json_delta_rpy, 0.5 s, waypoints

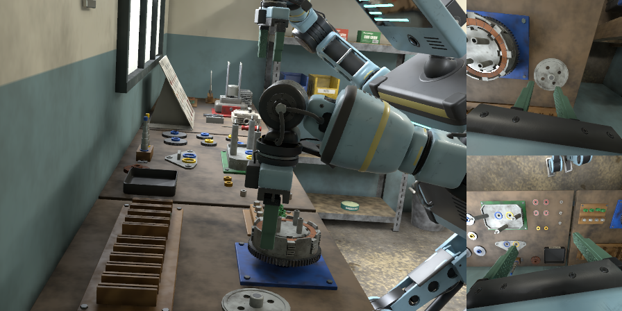R 458 -295 362, 0 0 -100, 0 100 0, 110. L 651 319 116, 1 -1 -100, 36 93 -1, 40. Base. Camera 946 1064 434, -28 -93 -24, -96 27 8

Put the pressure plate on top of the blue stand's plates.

{"right": {"position": {"x": 0.1, "y": 0.0, "z": 0.0}}, "left": {"position": {"x": 13.8, "y": 20.2, "z": -57.2}, "rotation": {"roll": 0.0, "pitch": -0.5, "yaw": -9.4}}}
